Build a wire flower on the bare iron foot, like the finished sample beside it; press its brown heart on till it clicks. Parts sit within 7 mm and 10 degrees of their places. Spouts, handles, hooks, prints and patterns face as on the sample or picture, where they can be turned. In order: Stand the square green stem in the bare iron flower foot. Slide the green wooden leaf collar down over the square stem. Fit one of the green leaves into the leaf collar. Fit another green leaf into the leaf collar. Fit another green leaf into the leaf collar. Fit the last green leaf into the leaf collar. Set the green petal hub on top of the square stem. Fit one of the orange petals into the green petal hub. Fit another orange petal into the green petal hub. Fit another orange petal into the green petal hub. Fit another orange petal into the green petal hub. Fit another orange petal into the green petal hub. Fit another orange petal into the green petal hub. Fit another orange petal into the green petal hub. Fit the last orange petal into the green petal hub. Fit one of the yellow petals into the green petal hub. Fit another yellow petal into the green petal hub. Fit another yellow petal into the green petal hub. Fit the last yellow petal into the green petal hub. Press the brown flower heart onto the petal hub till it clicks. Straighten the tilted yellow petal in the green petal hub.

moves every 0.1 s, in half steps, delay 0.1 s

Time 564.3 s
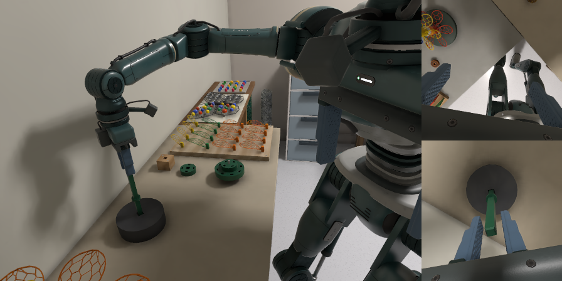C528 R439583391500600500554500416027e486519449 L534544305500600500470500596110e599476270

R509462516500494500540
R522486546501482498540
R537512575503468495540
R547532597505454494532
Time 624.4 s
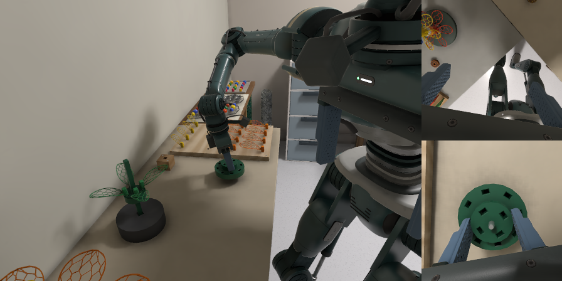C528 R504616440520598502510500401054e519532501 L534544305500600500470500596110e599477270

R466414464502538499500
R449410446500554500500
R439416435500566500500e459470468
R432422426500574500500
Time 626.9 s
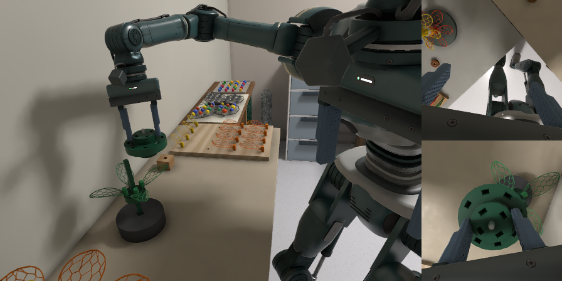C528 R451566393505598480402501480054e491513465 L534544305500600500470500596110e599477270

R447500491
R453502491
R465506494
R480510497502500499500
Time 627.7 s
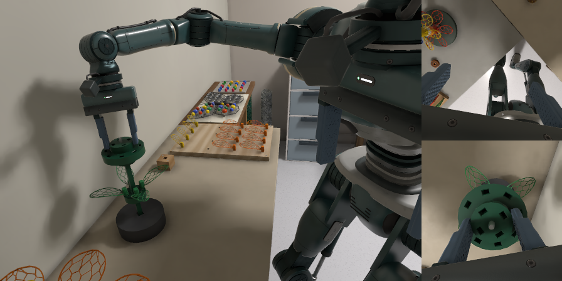C528 R440569391505598481402501480054e488515456 L534544305500600500470500596110e599476270

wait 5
R501498502
hold
hold
hold
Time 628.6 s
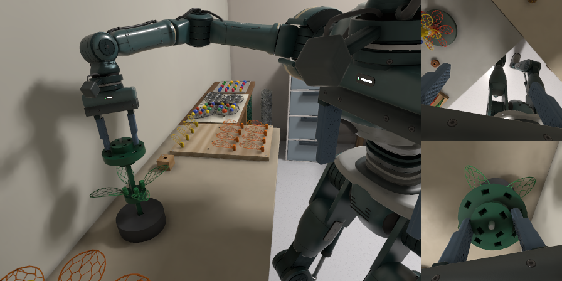C528 R440569391505598481402501480054e488515456 L534544305500600500470500596110e599476270

R500502500
R500506500
R502508499
R502508499
R500508500
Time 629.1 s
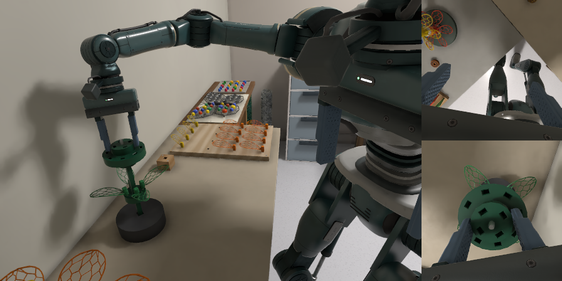C528 R440570391505598481402501480054e488515456 L534544305500600500470500596110e599476270

R500510500
R500510500
R500508500
R500506500
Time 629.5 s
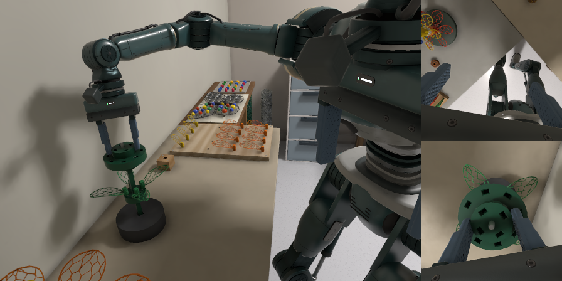C528 R440572391505598481402501480054e488516457 L534544305500600500470500596110e599476270

hold
R500504500500500500500
hold
hold
hold
R500500500500500500500
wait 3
R500500500500500500511
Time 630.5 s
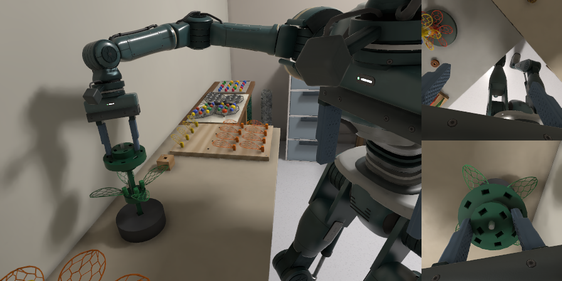C528 R440572391504598481402500480054e488517457 L534544305500600500470500596110e599476270

hold
hold
hold
R500492500
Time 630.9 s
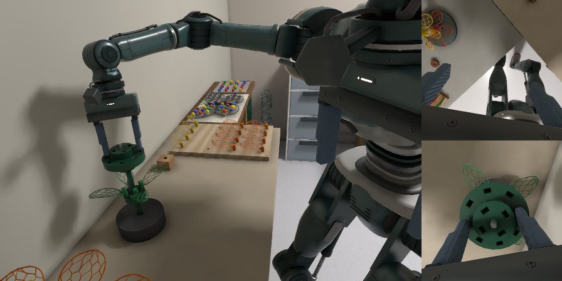C528 R440572391504598480402500480065e488517457 L534544305500600500470500596110e599476270

R500472500
R504458507500500500483
R514458525
R528472552502494499500
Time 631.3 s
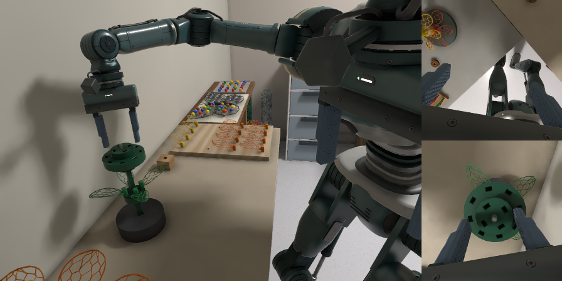C528 R441565393504598481402500480052e489514459 L534544305500600500470500596110e599476270

R550494583502484499500
R568516603502476501500e548508605
R581538605502468501500e559516608
R586554600504462501500
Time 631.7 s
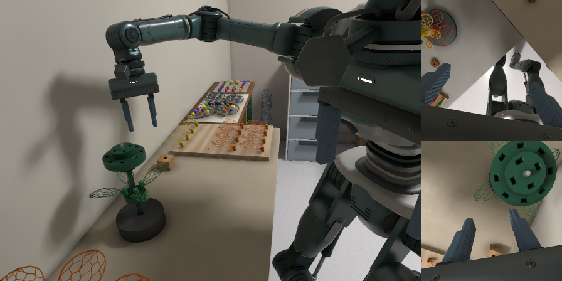C528 R454568413506598483406499465048e498515479 L534544305500600500470500596110e599476270

R589564597506458500500
R589566595507456502500
R586566593507454502500
R586568593507454504500
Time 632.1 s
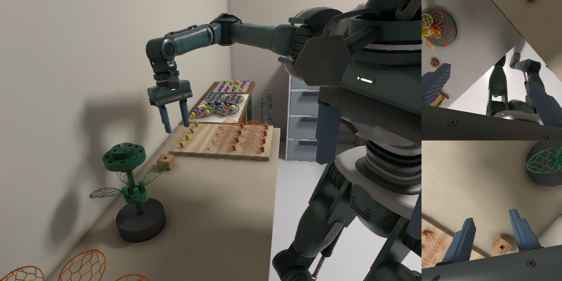C528 R473582433508599489422500437048e514524498 L534544305500600500470500596110e599477270

R584566592506454505500
R584566592505454503500
R586564593505456503500
R584562594505458503500
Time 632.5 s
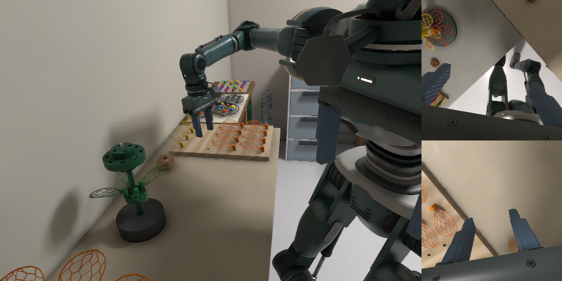C528 R491596452507600495447500415048e536531510 L534544305500600500470500596110e599477270

R582562595503460503500e633526527
R579560591503466503500
R569554580501474502500
R554548561502482499500
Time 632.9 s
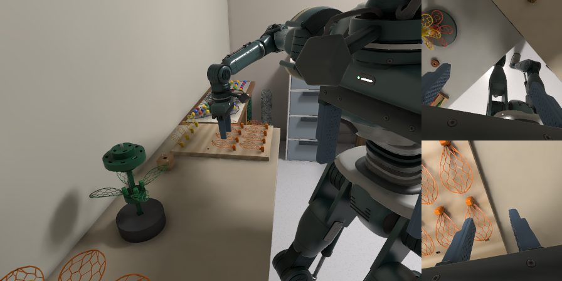C528 R508609471505600498469499405048e564534514 L534544305500600500470500596110e599476270

R527544534502490499500
R510536512
R501520502500498500500
hold
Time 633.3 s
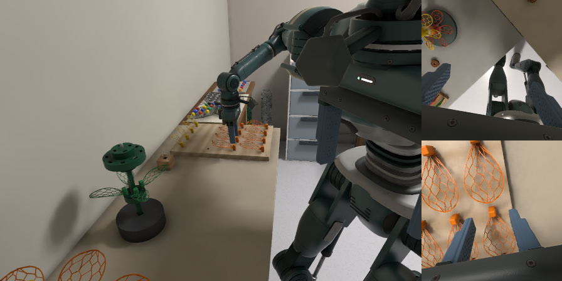C528 R511616475505600499474500403048e567533514 L534544305500600500470500596110e599476270

hold
hold
R500512500499502498471
R502522499
R502526499498500499500e489506499
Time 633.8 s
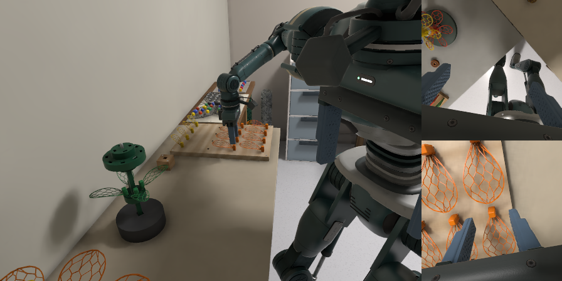C528 R511617475506600498474500404047e566533514 L534544305500600500470500596110e599476270

R500522500
R498520501
R500516500500500500488
R500510500
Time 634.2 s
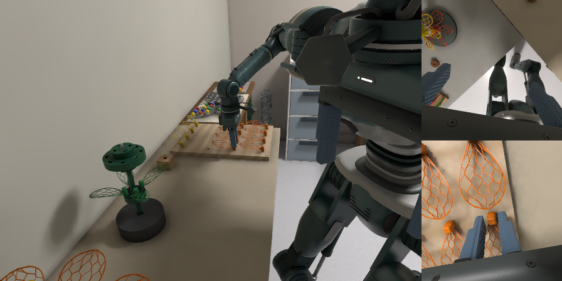C528 R511622475506600497474499404019e564534514 L534544305500600500470500596110e599476270

hold
hold
R500500500500500500497
R500480500
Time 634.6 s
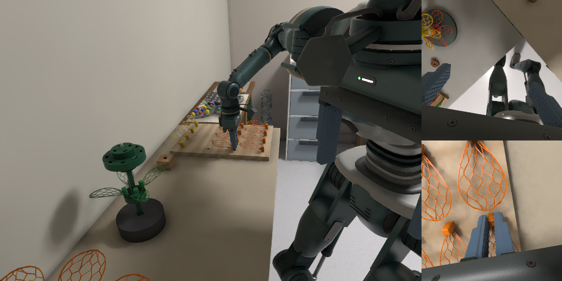C528 R511623475506600497474499404010e563534514 L534544305500600500470500596110e598476270

R497454497
R482430480501502502500
R461418461
R439418437501500504500
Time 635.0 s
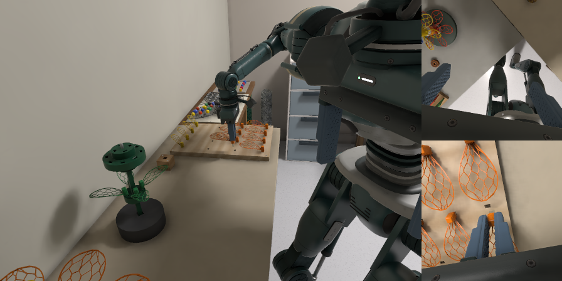C528 R507609472505600498473499404010e563533514 L534544305500600500470500596110e598476270

R425424422501498504500
R416428412501492504500
R413434411501488502500
R413436409501482502500
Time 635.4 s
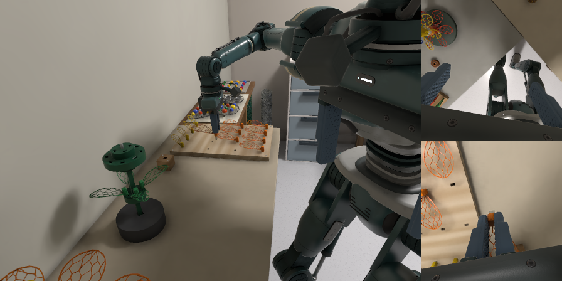C528 R493595457503600499477500403010e545532512 L534544305500600500470500596110e599476270

R413436411501476502500
R415438410499474502500
R415438410499472502500e397460426
R413436411501472502500
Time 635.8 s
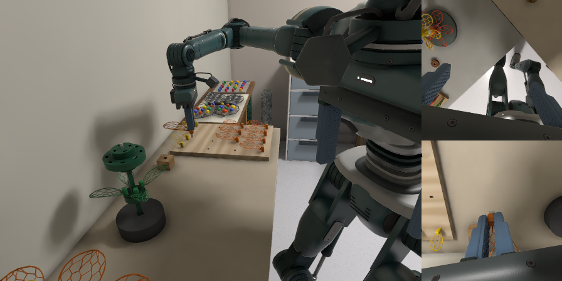C528 R472580435502600499497499400010e513524497 L534544305500600500470500596110e599476270

R414434413501472502500
R416436412501474502500
R416436412501478502500
R415438410501486502500e443464392
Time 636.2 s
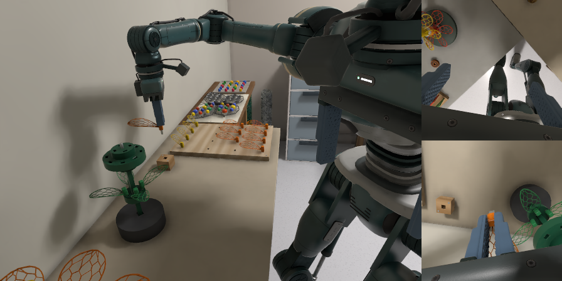C528 R454566417501600500515500401010e496516477 L534544305500600500470500596110e599476270

R415442409499492502500e451464383
R416458406499496502500
R420478407
R438508424
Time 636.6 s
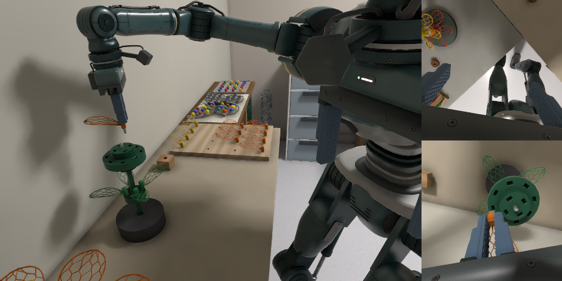C528 R438557399501600500520500402010e489511457 L534544305500600500470500596110e599476270

R457528448
R476542476
R489542493
R498528501501500502500
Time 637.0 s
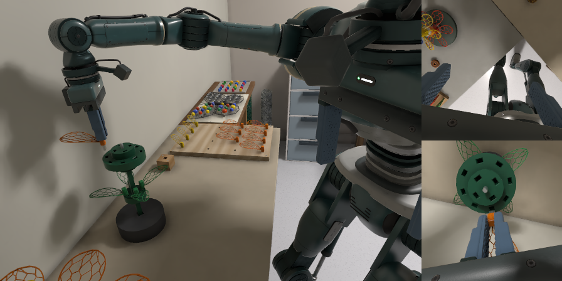C528 R430563389501600500520500402010e485515439 L534544305500600500470500596110e599476270

R499510502
hold
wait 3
R500502500
R500506500499500498500
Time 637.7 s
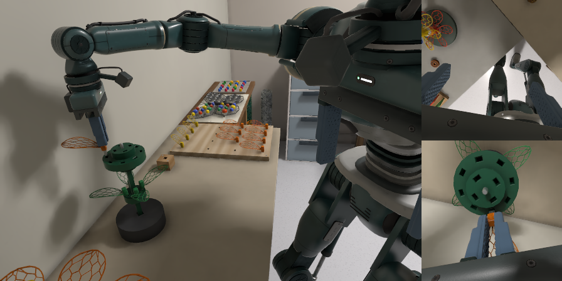C528 R430565390500600500520500402010e485516440 L534544305500600500470500596110e599476270

R501510502499500496500
R500512500
R500510500
R500510500
